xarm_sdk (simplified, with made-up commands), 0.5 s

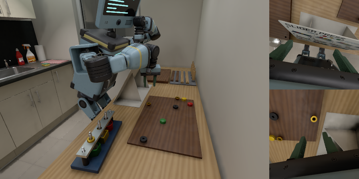R 425 -208 159, -6 19 -98, -95 -32 -1, 45. L 289 77 312, 0 0 -100, 0 -100 0, 110. Base. Camera 583 -1018 478, -28 88 -39, 96 29 -3
right.set_servo_cartesian([425.4, -207.8, 159.2, -179.5, 11.5, -71.5])
right.set_gripper_position(347)
left.set_servo_cartesian([289.4, 77.1, 311.7, 180.0, -0.1, 0.0])
left.set_gripper_position(850)
base.move(0.0, 0.0, 0.0)

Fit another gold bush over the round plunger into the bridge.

right.set_servo_cartesian([424.5, -207.7, 92.7, -179.2, 11.7, -71.0])
left.set_servo_cartesian([289.0, 76.2, 312.3, 180.0, -0.1, 0.0])
